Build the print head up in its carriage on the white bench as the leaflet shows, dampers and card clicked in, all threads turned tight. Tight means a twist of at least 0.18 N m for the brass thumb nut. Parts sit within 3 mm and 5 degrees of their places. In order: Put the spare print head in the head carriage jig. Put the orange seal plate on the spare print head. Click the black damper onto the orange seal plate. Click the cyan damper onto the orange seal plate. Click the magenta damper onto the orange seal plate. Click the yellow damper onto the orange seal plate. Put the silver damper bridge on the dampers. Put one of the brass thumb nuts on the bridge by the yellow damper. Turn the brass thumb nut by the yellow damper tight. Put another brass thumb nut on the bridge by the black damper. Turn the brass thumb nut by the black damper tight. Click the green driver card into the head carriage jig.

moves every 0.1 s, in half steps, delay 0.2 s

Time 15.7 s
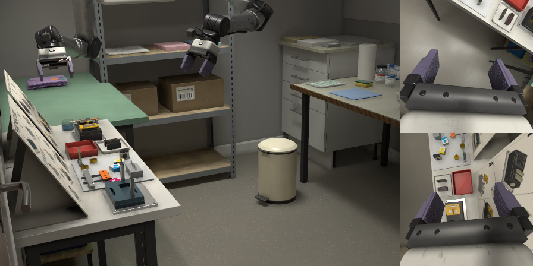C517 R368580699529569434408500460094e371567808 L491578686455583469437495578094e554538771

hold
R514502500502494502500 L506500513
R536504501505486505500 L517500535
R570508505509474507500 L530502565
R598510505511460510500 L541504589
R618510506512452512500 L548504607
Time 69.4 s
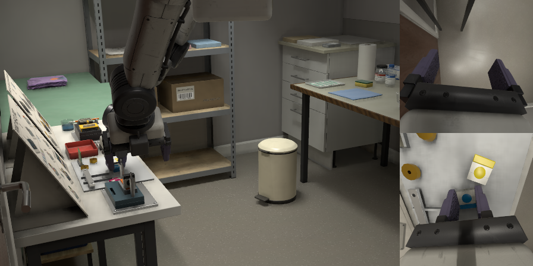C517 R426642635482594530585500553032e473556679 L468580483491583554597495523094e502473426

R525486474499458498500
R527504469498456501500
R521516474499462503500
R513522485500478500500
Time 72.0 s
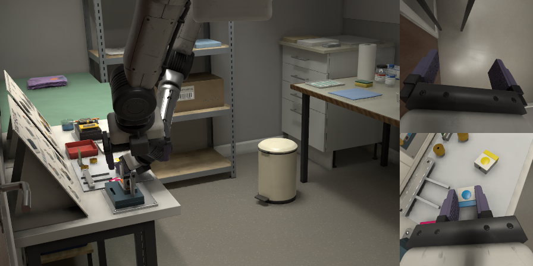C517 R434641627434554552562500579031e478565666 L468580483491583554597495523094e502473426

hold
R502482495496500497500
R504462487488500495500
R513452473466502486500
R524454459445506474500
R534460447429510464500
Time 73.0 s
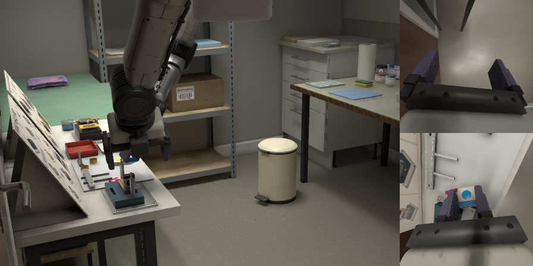C517 R442628614459590515571522567031e480558680 L468580483491583555597495523094e502473426

R541484430431520438500
R535486427437518437500
R527490424446516440500
R509496424463512456500
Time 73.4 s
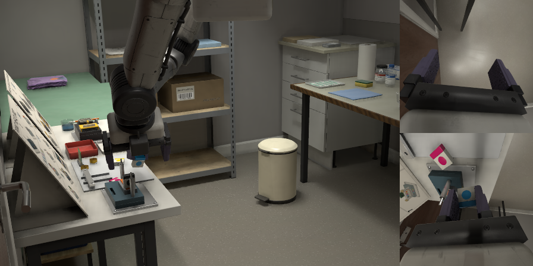C517 R450624601497596471587516546031e481555686 L468580483491583555597495523094e502473426

R491502428480506474500
R473506442492502488500
R463508458
R464510473
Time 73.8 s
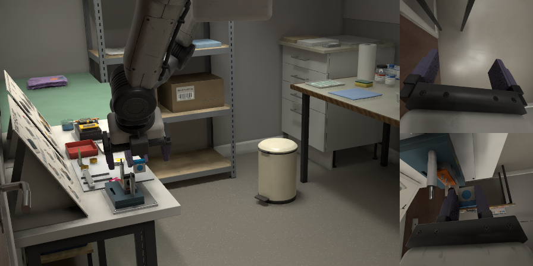C517 R452624586520584450592501538031e477558680 L468580483491583554597495523094e502473426

R471508483
R483504493
hold
R500500500
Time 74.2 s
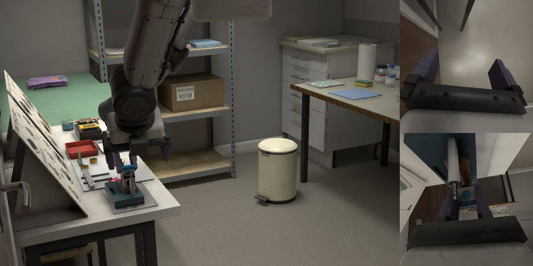C517 R445625580520584449593500538031e473559672 L468580483491583554597495523094e502473426

hold
hold
R500504500
R500508500499500498500
R500510500
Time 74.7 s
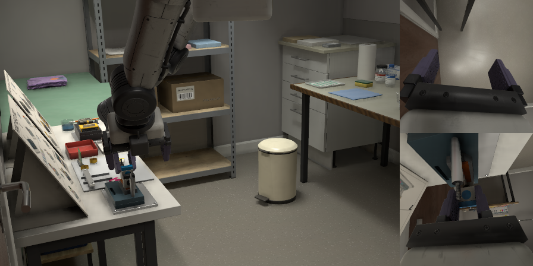C517 R445626580520584450593500538031e472559671 L468580483491583554597495523094e502473426

R500508500
R500510500
R500512500
R500512500
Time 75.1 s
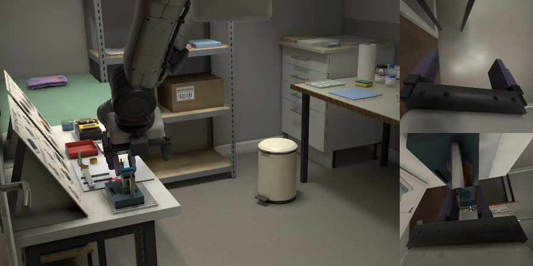C517 R445627580521584449593500538031e472560671 L468580483491583554597495523094e502473426

R500510500
R500510500
R500512500
R500514500
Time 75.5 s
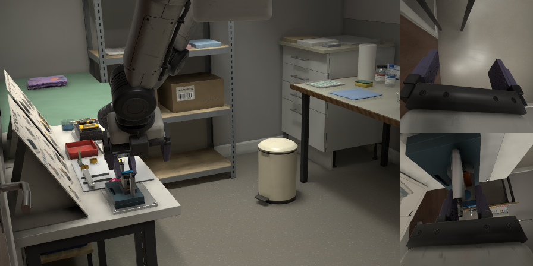C517 R445630580521583449593500538031e473560670 L468580483491583554597495523094e502473426

R500518500
R500522500
R500500500500500500500
R500500500501500502500
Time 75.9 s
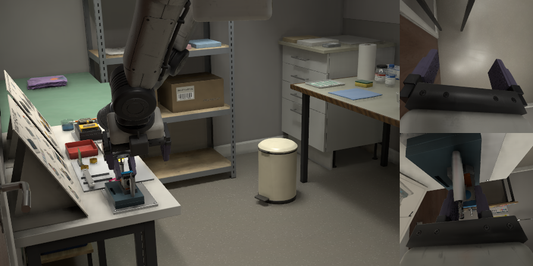C517 R444630580521583449593500538031e473560669 L468580483491583555597495523094e502473426

hold
hold
R500500500
hold
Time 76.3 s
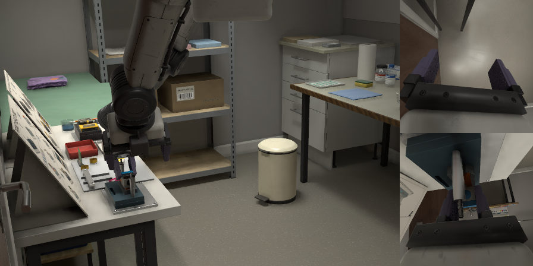C517 R444630580521584449593500538031e473560669 L468580483491583554597495523094e502473426

R500500500500502500510
hold
hold
hold
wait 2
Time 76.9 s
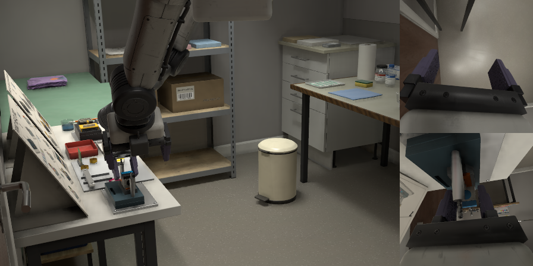C517 R444630580520584449593500537041e473560669 L468580483491583554597495523094e502473426

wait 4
R500478500
R500452500
R498432501
R500428500501502497500
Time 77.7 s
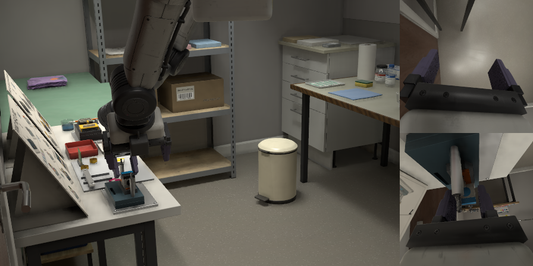C517 R445627580521584449593500537041e473560670 L469580483491583554597495523094e502473426

R499440503504514487500
R496460509507530474500
R494474514513548458500
R492480520516558447503
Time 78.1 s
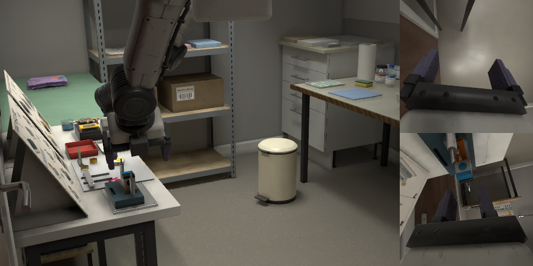C517 R444614581522584450595494531041e471557675 L468580483491583555597495523094e502473426

R487486524521564443500
R487492527524566441504
R487498529528566439500
R487500529531564440505
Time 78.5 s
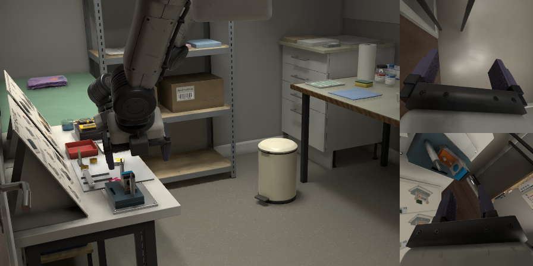C517 R442610585531581449590458487041e472557676 L468580483491583554597495523094e502473426

R487506529532564439500
R487510527533562441500
R487514527536560442500
R485516528539560443500
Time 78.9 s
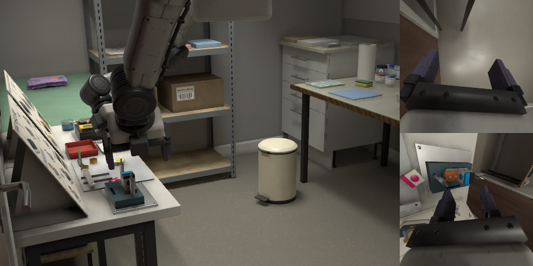C517 R439611591541576450548435441047e472557675 L468580483491583554597495523094e502473426

R486522529542560441500e485496487
R486528529545558442503
R485536528546556444500
R487544524546554444500
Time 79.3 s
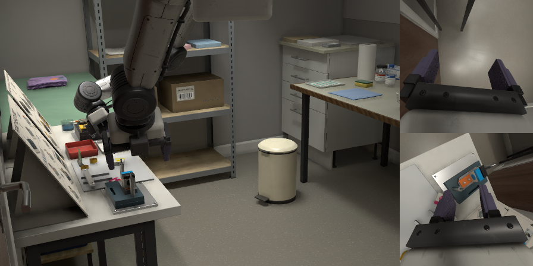C517 R436614597551571452491449415047e470557673 L468580483491583554597495523094e502473426

R491554522544548449500
R492560520539540458500
R495558512525524474500
R498548505
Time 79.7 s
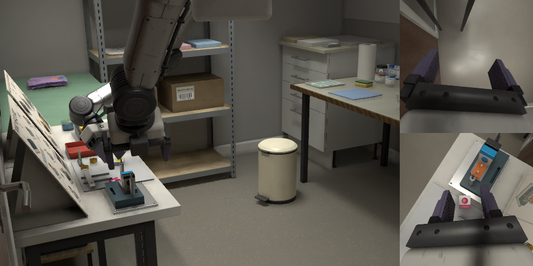C517 R434624602560565453447489416050e467558666 L468580483491583554597495523094e502473425

R498528501
hold
hold
hold
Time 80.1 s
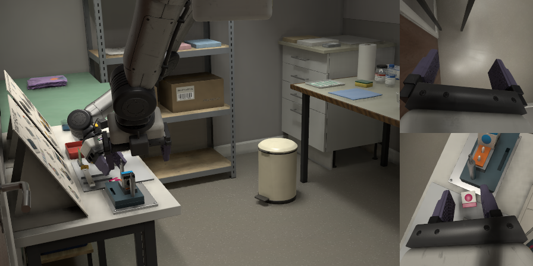C517 R433632603562564454440500420050e465559659 L469580483491583554597495523094e502473425

R502518499503500505500
R502536499504502509500
R504544498504502507500
R502538499
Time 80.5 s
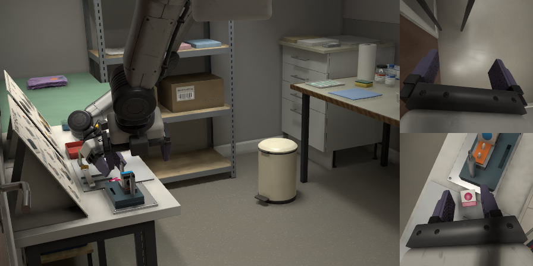C517 R433635603560566455440499420050e465559659 L468580483491583554597495523094e502473425

R500524500
hold
hold
R498500501500500500460
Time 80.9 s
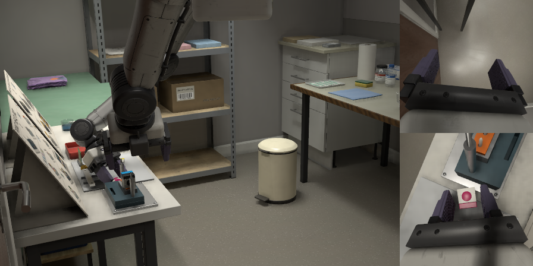C517 R434641603558567455440499420050e465561654 L468580483491583554597495523094e502473425

R500500500500500500460
R500500500500500500460
hold
R500500500500500500460
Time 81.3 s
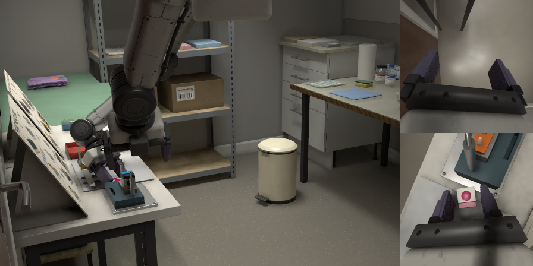C517 R433641603558567455440499420048e464561653 L468580483491583554597495523094e502473425

R500500500500500500466
R500500500
hold
hold
hold
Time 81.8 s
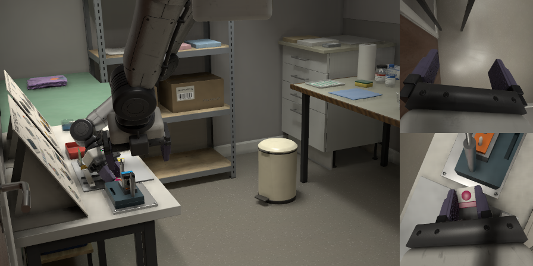C517 R433641603558568455440499420031e465561653 L468580483491583554597495523094e502473425

R500476500
R500448500
R499420503e509486567
R500406500498498501500e505480569
R501414497494494505500
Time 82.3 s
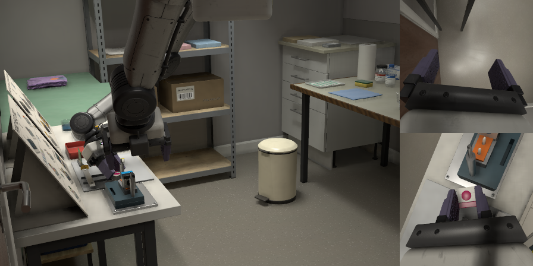C517 R433634603558568455440499420031e466560658 L468580483491583555597495523094e502473426

R503436496487488509500
R504454491473474522500
R506464486460460536500
R508472480452452546500
